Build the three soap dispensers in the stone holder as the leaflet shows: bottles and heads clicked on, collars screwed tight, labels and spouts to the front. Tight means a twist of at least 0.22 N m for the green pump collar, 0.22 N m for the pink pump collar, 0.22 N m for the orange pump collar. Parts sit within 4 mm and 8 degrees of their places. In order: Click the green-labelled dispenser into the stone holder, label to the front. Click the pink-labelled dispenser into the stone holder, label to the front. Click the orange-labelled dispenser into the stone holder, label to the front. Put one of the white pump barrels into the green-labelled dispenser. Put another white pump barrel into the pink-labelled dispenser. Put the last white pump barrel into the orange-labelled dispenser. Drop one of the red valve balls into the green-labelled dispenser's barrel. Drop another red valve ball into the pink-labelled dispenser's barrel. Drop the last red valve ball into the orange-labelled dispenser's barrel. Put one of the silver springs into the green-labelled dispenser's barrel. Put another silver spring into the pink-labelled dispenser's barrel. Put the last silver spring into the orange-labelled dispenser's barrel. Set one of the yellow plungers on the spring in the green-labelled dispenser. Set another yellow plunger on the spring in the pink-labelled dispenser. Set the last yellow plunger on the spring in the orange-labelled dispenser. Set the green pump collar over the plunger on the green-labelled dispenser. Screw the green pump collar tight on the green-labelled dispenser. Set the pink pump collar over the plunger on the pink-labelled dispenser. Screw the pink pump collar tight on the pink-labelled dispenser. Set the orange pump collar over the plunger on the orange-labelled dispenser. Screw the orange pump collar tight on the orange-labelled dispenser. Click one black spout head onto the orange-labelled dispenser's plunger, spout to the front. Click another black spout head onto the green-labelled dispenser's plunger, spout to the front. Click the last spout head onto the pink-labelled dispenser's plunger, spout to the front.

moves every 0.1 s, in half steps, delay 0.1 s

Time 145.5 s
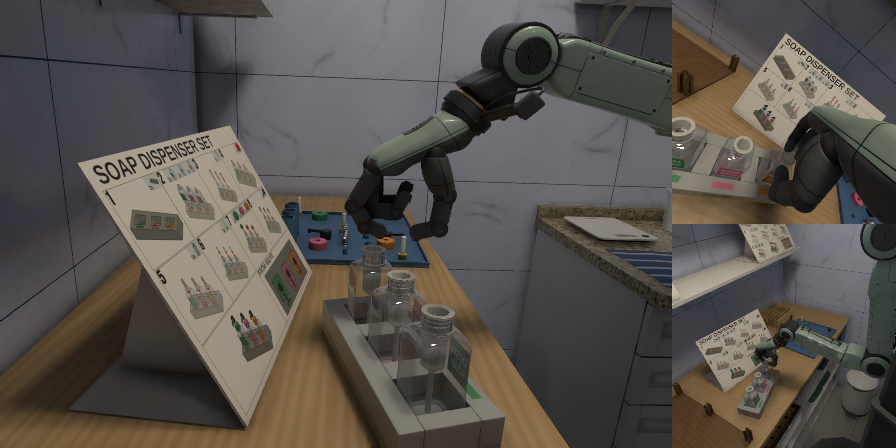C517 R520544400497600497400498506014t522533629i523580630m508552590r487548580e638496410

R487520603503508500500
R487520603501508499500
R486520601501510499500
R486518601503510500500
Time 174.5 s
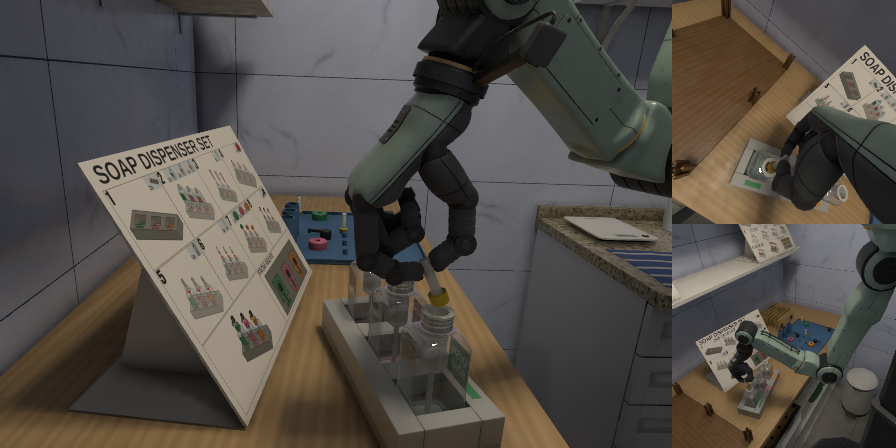C517 R523540359534594502406534495000t523542628i525566631m508553580r486550572e600514398

R500510500
R497508500
R494504500500500503500
R500502500500500514500
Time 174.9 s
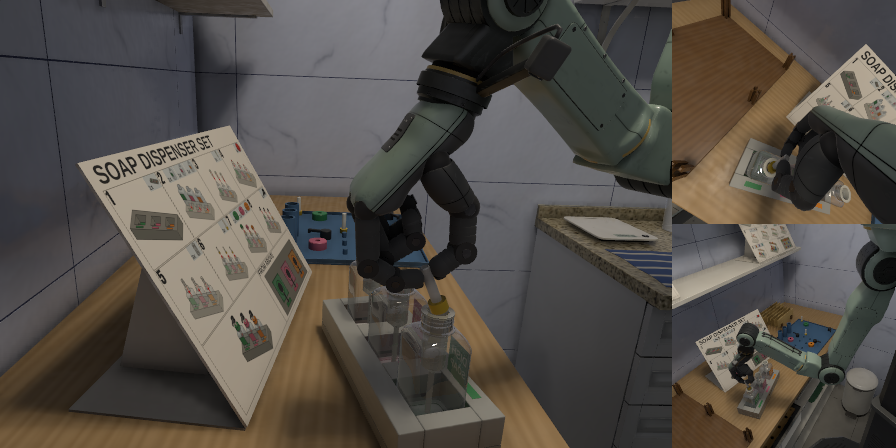C517 R523542359533594502406533495000t523542628i525566631m508553580r486550572e601514398

R508504500499500528500
R517504500499500537500
R521504502498502538500
R518510502498502538500
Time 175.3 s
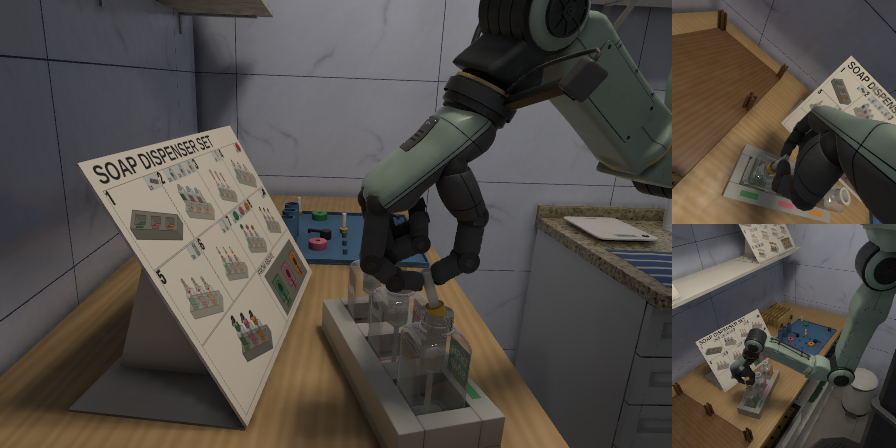C517 R523543358516599502401516495000t523542628i525566631m508553580r486550572e612516403

R516514502498500535500
R511510500498498521500
hold
hold
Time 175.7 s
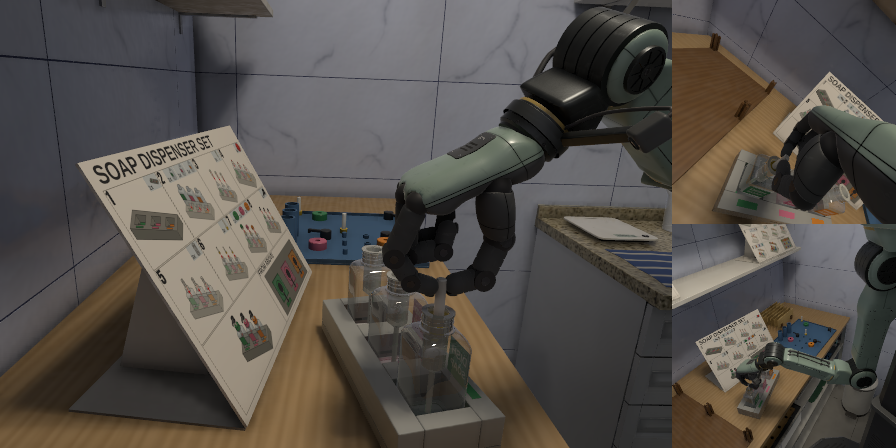C517 R526545359493600500400493495000t523542628i525566631m508553580r486550572e626517412

hold
Rt501501500i500498499
R500502500t499500500i500499500
Rt500499500i500501500
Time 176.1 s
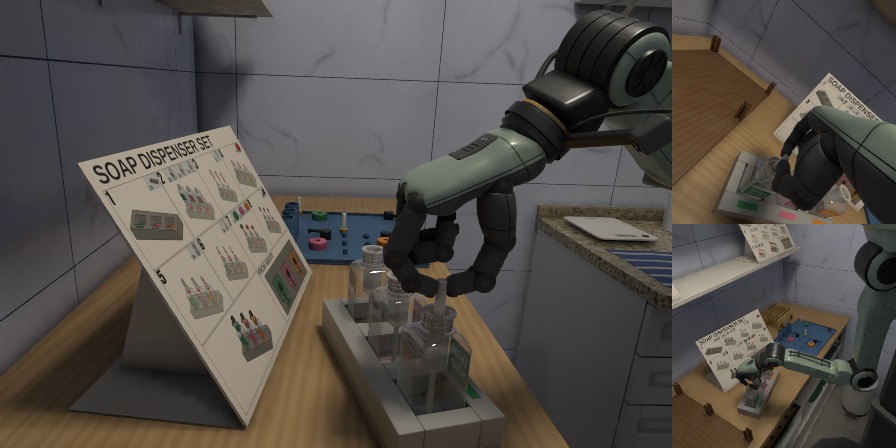C517 R525545359492600500400492495000t523541628i525566631m508553580r486550572e627517412

R500502500
Rt500499500i500502500
Rt500498500
Rt500495500i499505500m500500501
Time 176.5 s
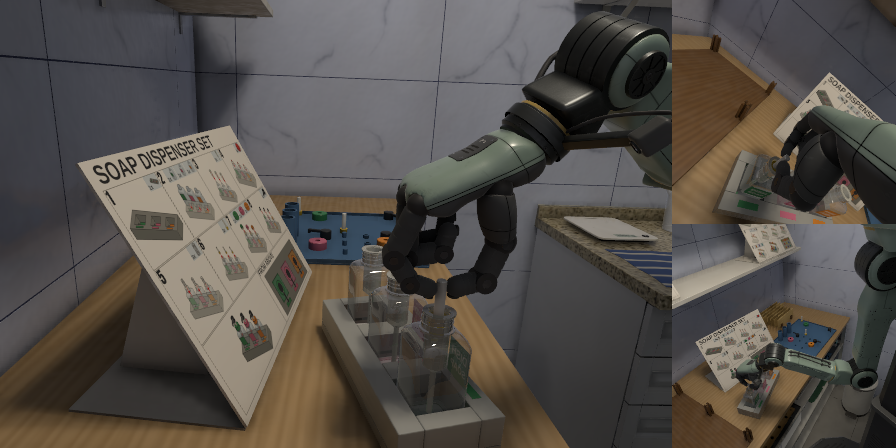C517 R525545359492600500400492495001t523540628i525568631m508553580r486550572e627517412

Ri499507499m500500505r500499504
Rt500498500m500500507r500499506
R500496500t500501500m500500507r500499506
R500474500r500500504
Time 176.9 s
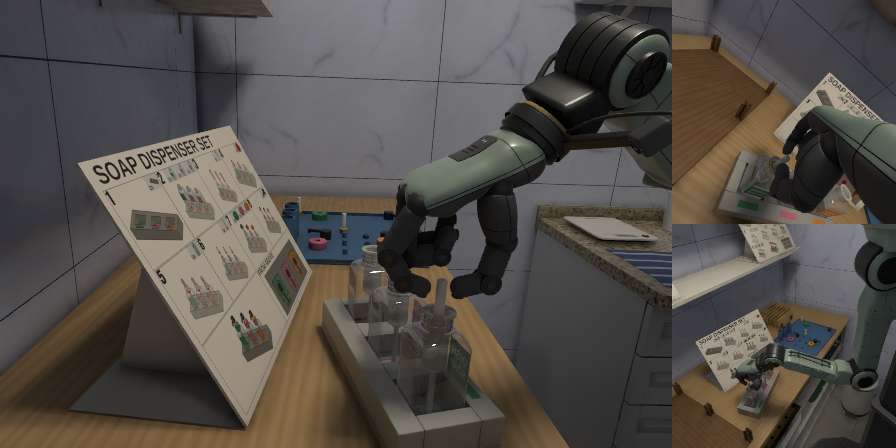C517 R525545359492600500400492495009t522536628i524575630m508553584r487549575e627517412

R498446504500502500500t500498500i499503500m500500503
R497430520500506500500
R496434540500508500500r500500501
R494466569500512497500
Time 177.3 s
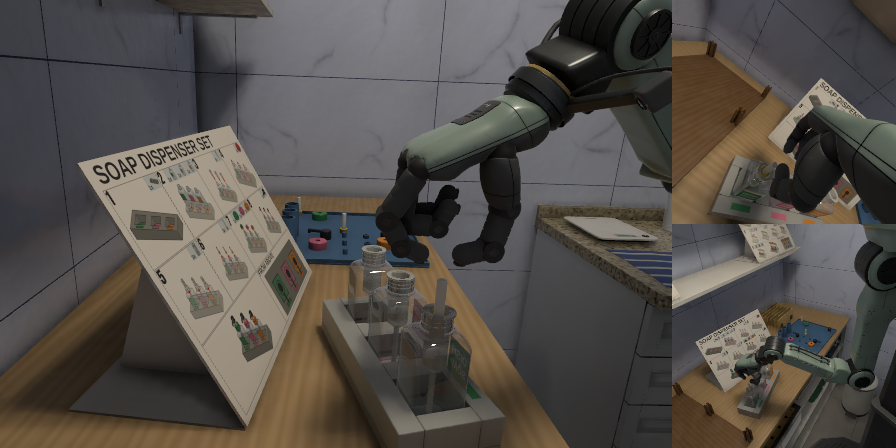C517 R525535360492600500400492497011t522535628i523578630m508553589r487549579e624517410

R490502595500514497500
R489520604499514499500
R490520606500514500500
R489522604501514499500
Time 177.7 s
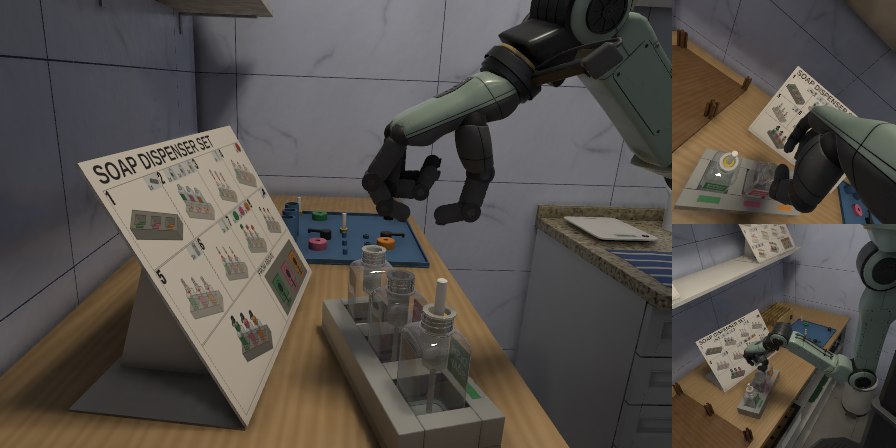C517 R523533379494600499400494506012t522535628i523578630m508553589r487549580e628517411

R489522604501516499500
R489522604500516500500
R489520604500514500500
R490522606501514499500
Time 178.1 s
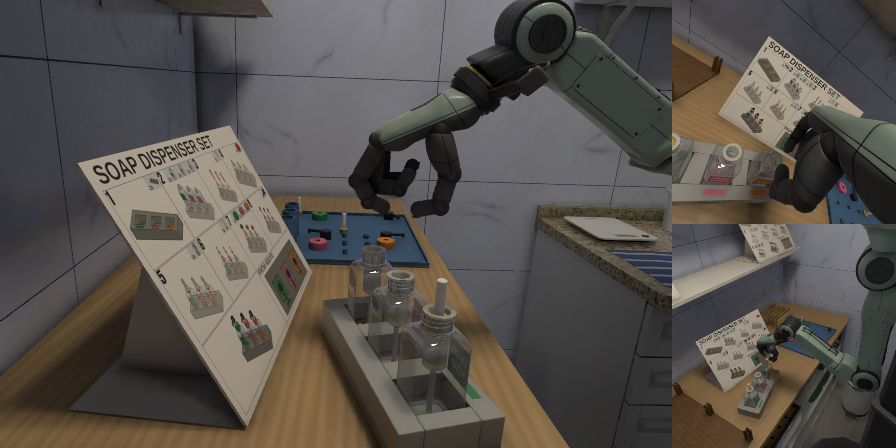C517 R521537402494600499402495517012t522535628i523578630m508553589r487549580e633517410

R490522606501516499500
R489522604501516499500
R487520606501514499500
R487520606501514499500
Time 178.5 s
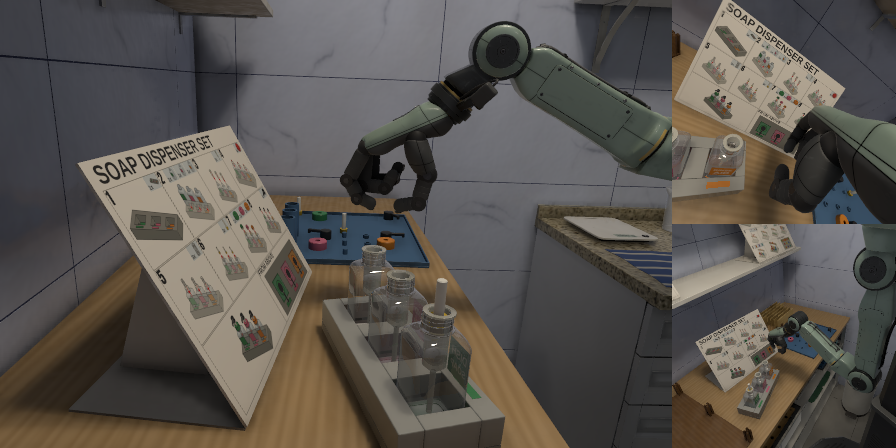C517 R519542425496600499404496528012t522535628i523578630m508553589r487549580e630517408

R489522604503516500500
R489520604503516500500
R489520604501516499500
R489520604501514499500
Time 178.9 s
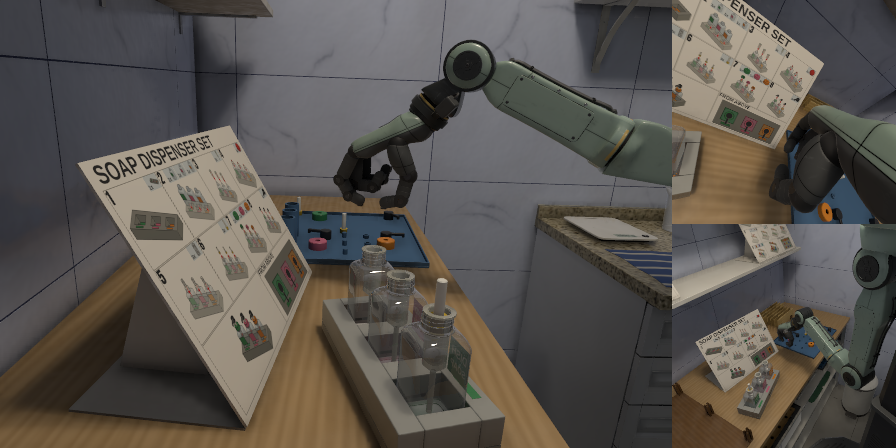C517 R516546448496600499408497538012t522535628i523578630m508553589r487549580e623517409

R487520606501514499500
R487520606501516499500
R489520604501516499500
R489520604501514499500
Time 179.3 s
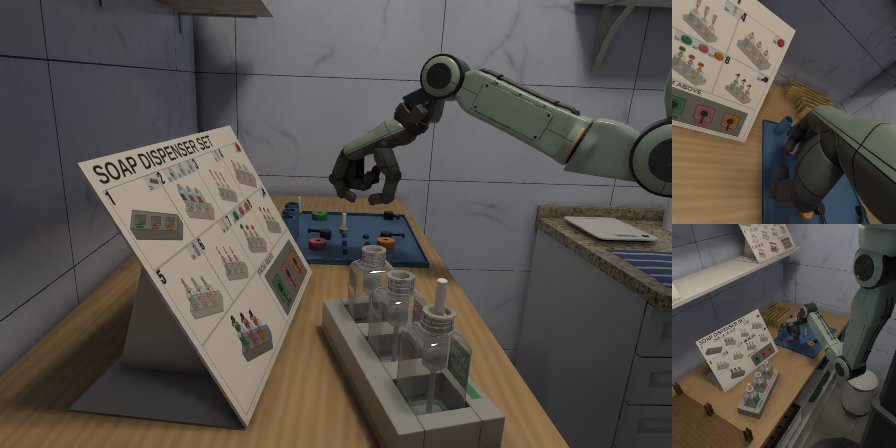C517 R514551471498600499412499548012t522535628i523578630m508553589r487549580e614516416

R489520604503514500500
R489520604503516500500
R487520603501516499500
R486520604503514497500
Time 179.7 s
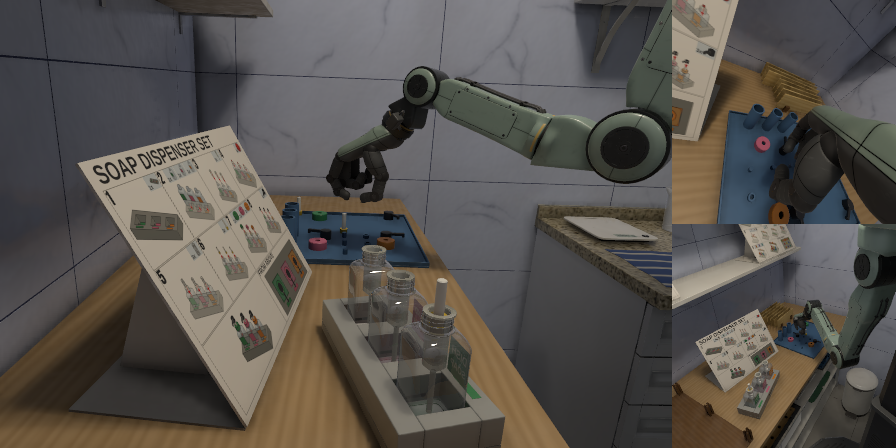C517 R512555494498600499418499557012t522535628i523578630m508553589r487549580e604514426

R487522603503514497500
R489526599501514499500
R489530587503514500500
R493536554503510500500
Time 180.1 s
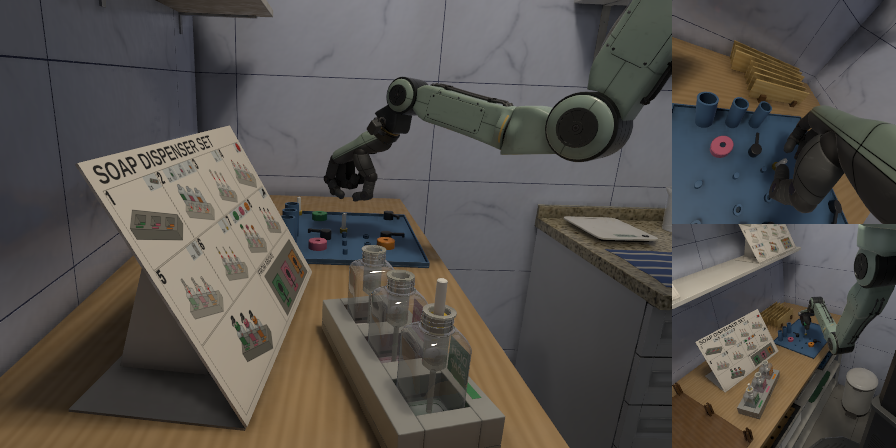C517 R510560516500600499424501566012t522535628i523578630m508553589r487549580e595508439

R497540520
R498526504
R499508499
hold
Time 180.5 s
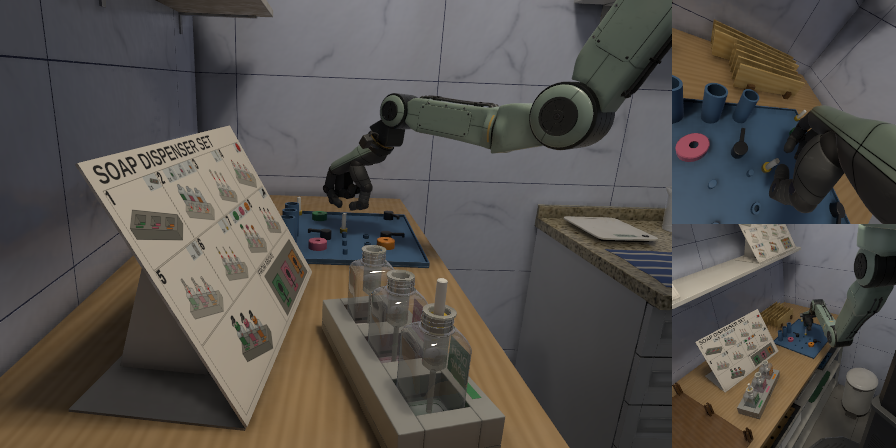C517 R509568524500600499427501569012t522535628i523578630m508553589r487549580e592506444

hold
R496514498
R493526498t500501500i500498500
R496530498t500505500i501495500
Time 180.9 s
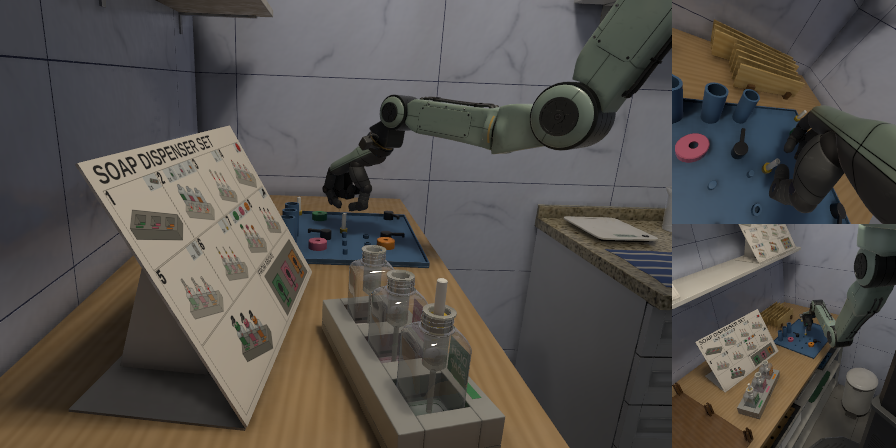C517 R508569524500600500427500569012t522535628i523578630m508553589r487549580e592506444

R497524500
R499512499i501495500
Ri500495500
R500500500i500495500
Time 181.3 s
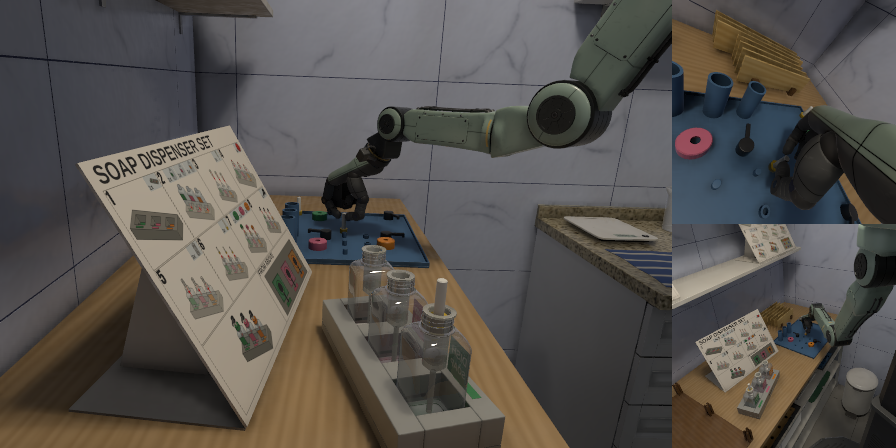C517 R508574523500600500427500569005t522539628i524573630m508553589r487549580e591505444

Rt500501500i501495500
Rt500503500i501495500
Rt500504500i501495500
Rt500501500i500499500
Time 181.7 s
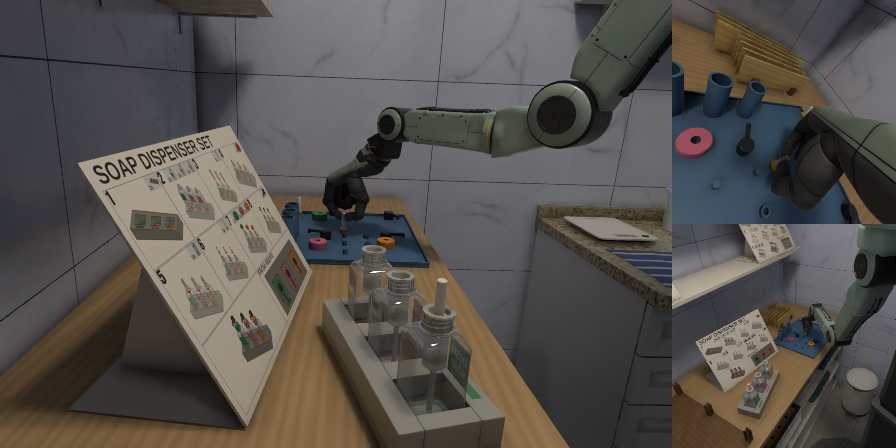C517 R508574523500600500427500569000t522540629i525567631m508553589r487549580e591505444

Rt500502498i500498498m500500497r500500497
R500496500m500499496r500500496
R500474497t500504498i500496498
R500450489500498500500t500504499m500500496r500500497
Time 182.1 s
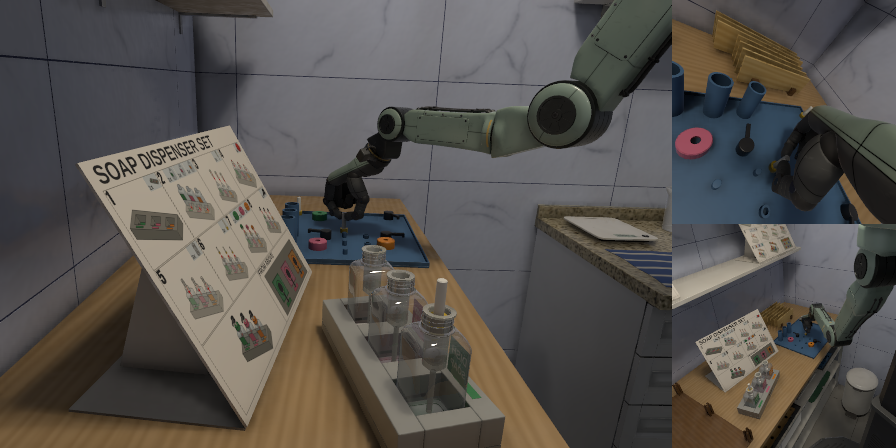C517 R508574523500600500427500569000t522541628i525566630m508552587r487549577e591505444

R503446459500492497500m500500496r500500497
R505454427499488493500m500500496r500500497
R504464405500486492500
R504472400499484493500m500501498r500501498
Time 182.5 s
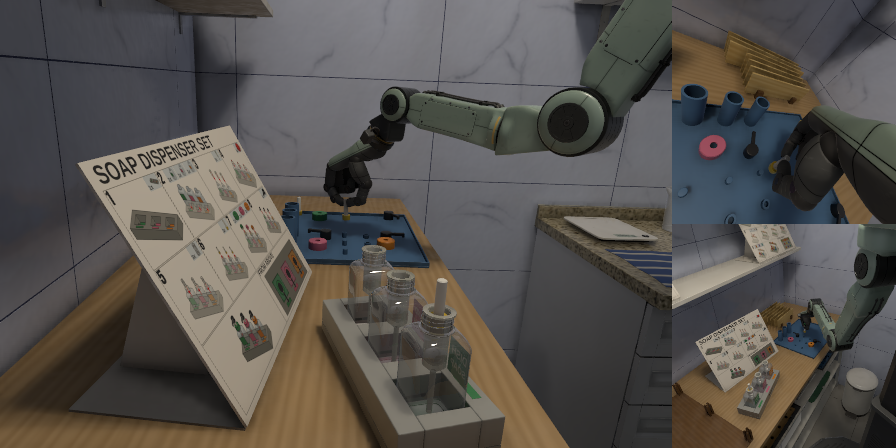C517 R508563515502600500424501565000t522542628i525566631m508552582r487549573e594508438

R504478397497484491500
R506478398497484491500
R504478397497484491500
R504478397496484490500
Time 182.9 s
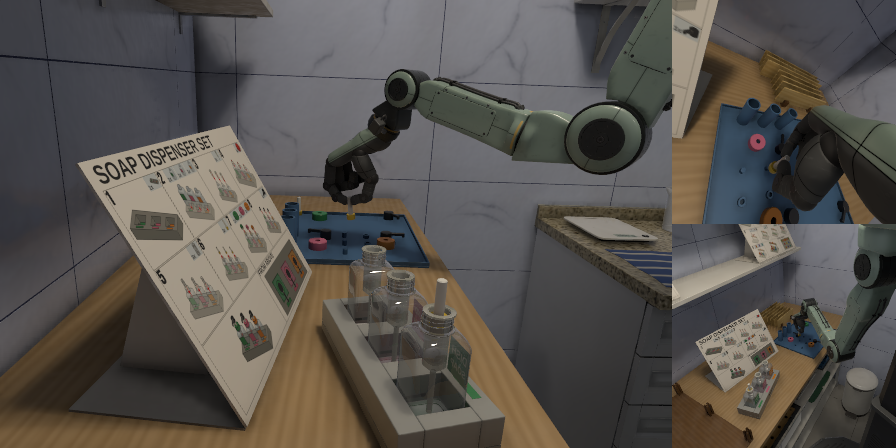C517 R510557493507600501417505556000t522542628i525566631m508553580r487550572e600513428

R504478397495484491500
R504478397495484491500
R506478395496484493500
R506478395496484493500
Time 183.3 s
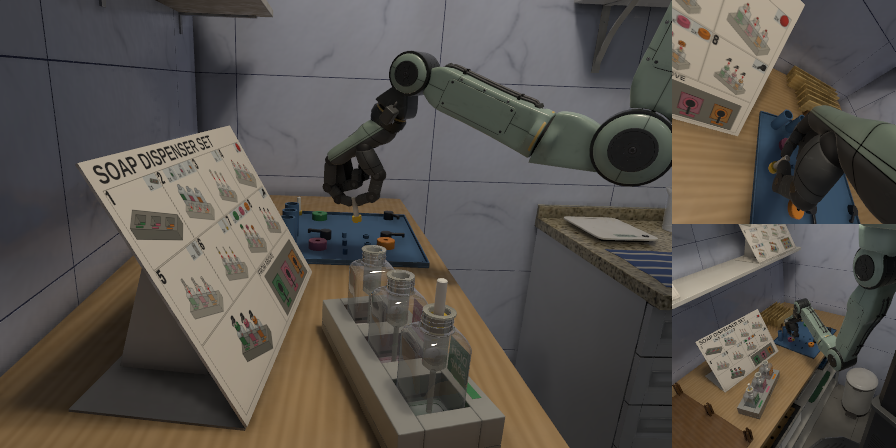C517 R511552471513599501412511546000t522542628i525566631m508553580r487550571e604515420

R504478397495484491500
R504478397495484491500
R504478397495484491500
R504478397495484491500
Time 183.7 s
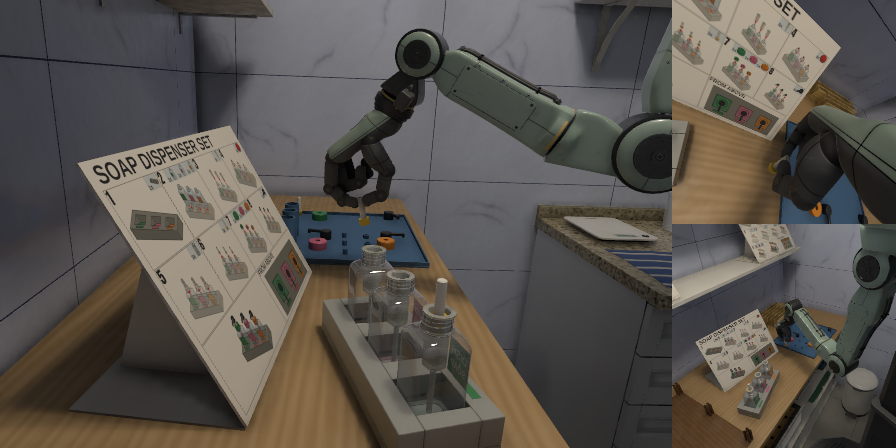C517 R512547448518598501408517535000t522542628i525566631m508553580r487550571e607516415

R504478397495484491500
R504478397495484491500
R504478397495484491500
R504478397495484491500
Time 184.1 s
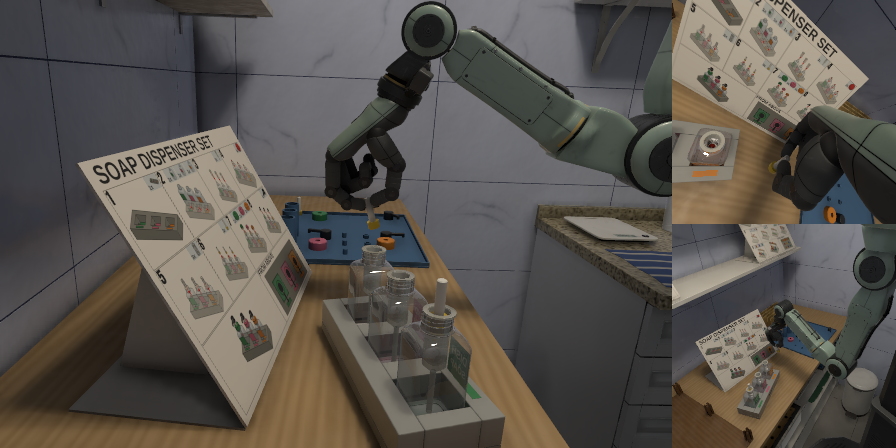C517 R514542426524597501406523524000t522542628i525566631m508553580r487550571e607516412

R504476394493486490500
R504476394492486491500
R504478397493484493500
R503480398493484493500
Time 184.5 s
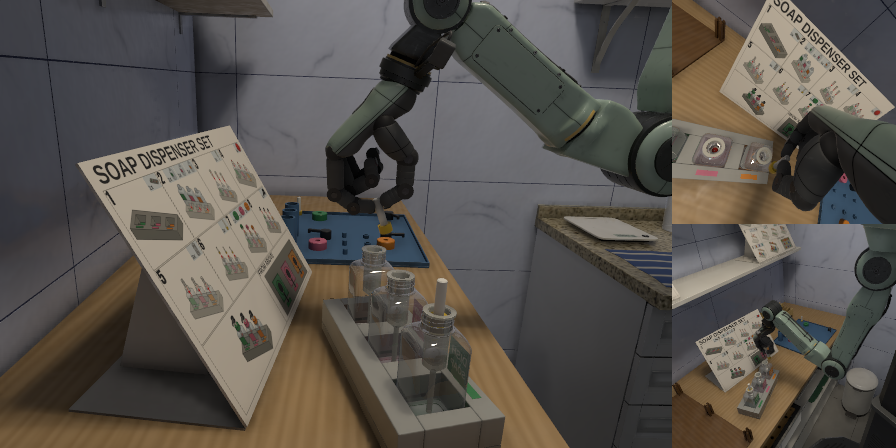C517 R515536403529596501405529512000t522542628i525566631m508553580r487550571e602515408

R504492402495486491500t502503499
R504508417493488493500
R501526449495492494500
R501536480
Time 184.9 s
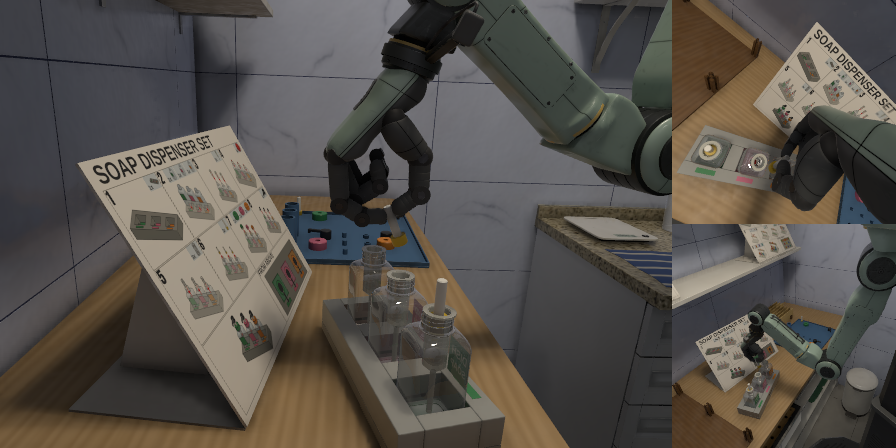C517 R517535383534594501406534501000t523541628i525566631m508553580r487550571e598514403

R500526497
hold
hold
hold
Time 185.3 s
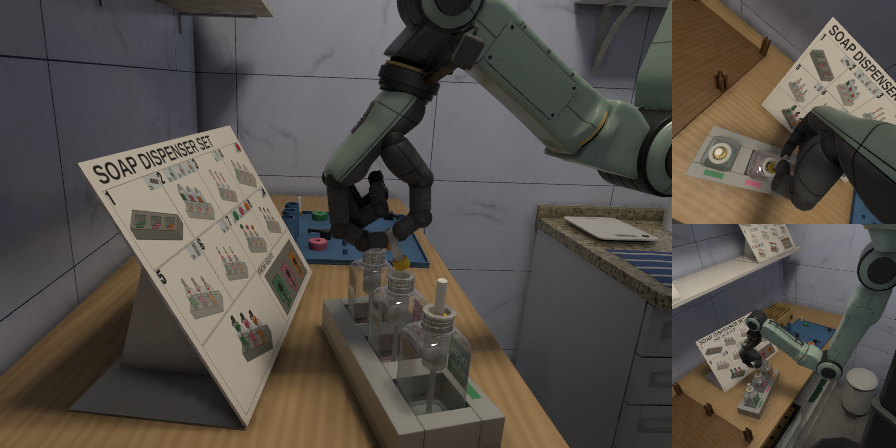C517 R517540381536593500407536499000t523541628i525566631m508553580r487550571e599514403

R500504500
R503508500497500500500
R503508500
R500508500
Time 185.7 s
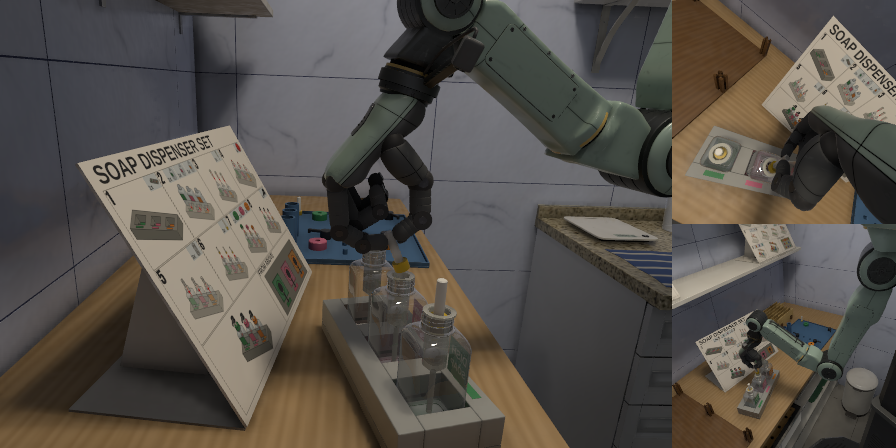C517 R517541380536593500407536499000t523541628i525566631m508553580r487550571e600514404

R494506500
R492506500500500503500
R497502500501500516500t500503499
R510502499501500530500
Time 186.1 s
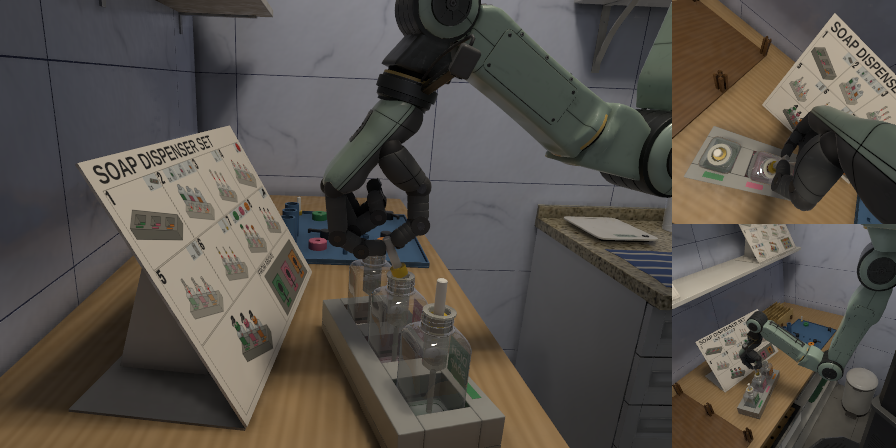C517 R516542380535594499406535499000t523541628i525566631m508553580r487550571e600514404

R518502499499500537500
R520504501499502537500
R518510502499500537500
R517514500499500534500
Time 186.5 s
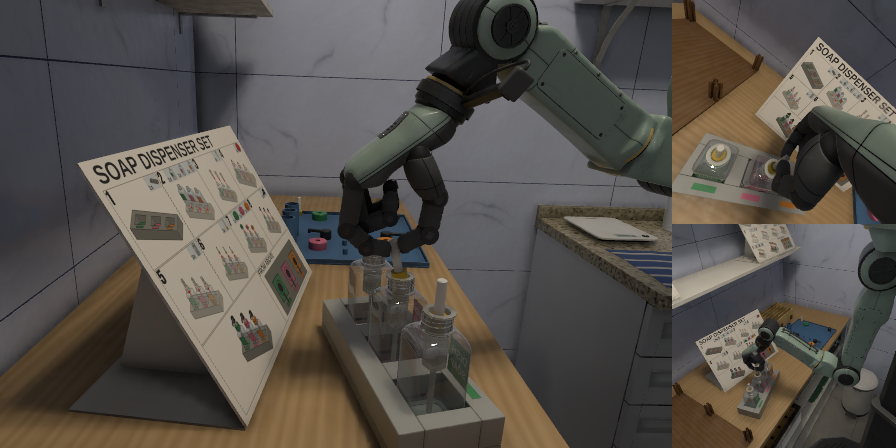C517 R518543380511599499401511500000t523541628i525566631m508553580r487550571e617517407

R511510500499500523500
hold
hold
hold
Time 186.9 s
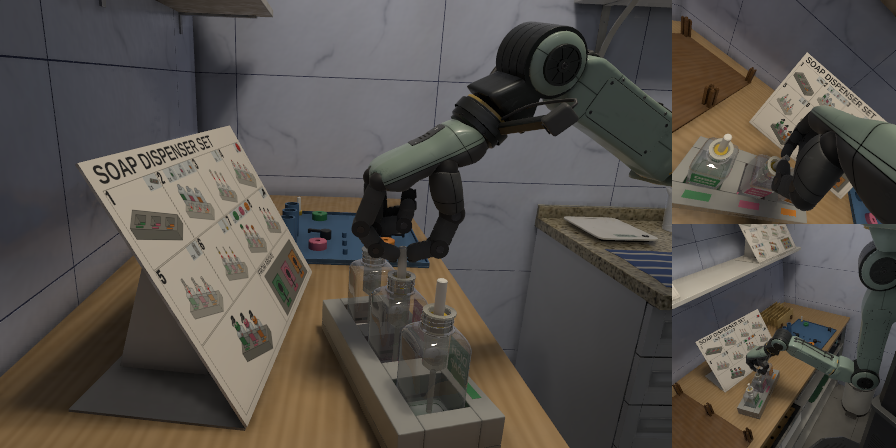C517 R519545381494600499400494499000t523541628i525566631m508553580r487550571e630517412

Rt500502500
R500502500t500501500i500498499
Rt500500499i500501500
R500504500t500499500
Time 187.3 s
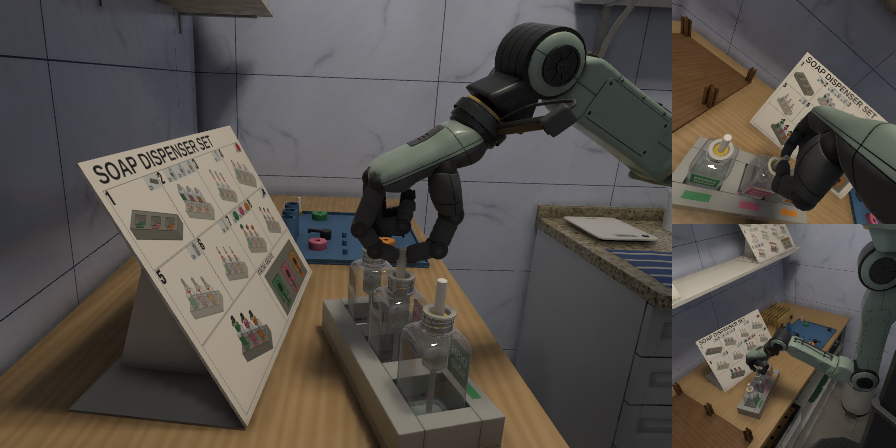C517 R519545380494600499400494499000t523541629i525566631m508553580r487550571e630517412

Ri500501500
Rt500499500i500501500
Rt500498500i499502500
Rt500494500i499506500m500500501r500500501
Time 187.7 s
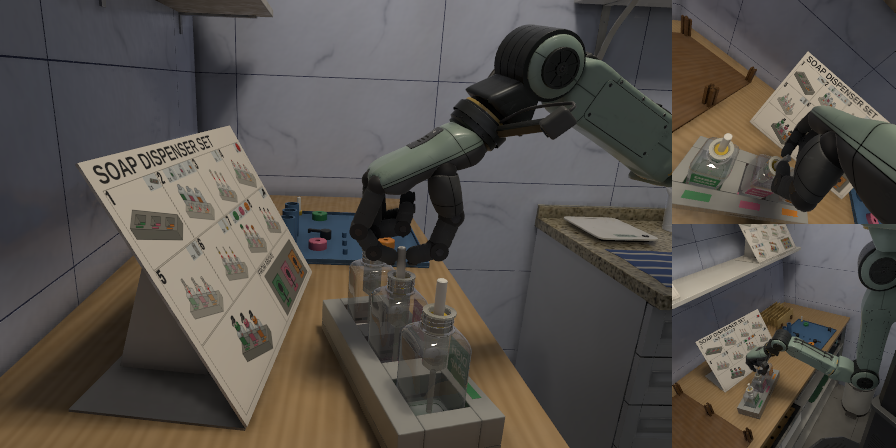C517 R519545380495600499400494499001t523540628i525568631m508553580r487550571e630517412

Rt500495500i499507499m500500503r500499504
Rt500498500m500501504r500499506
R500498500t500502500i500502500m500500507r500499506
R500476500
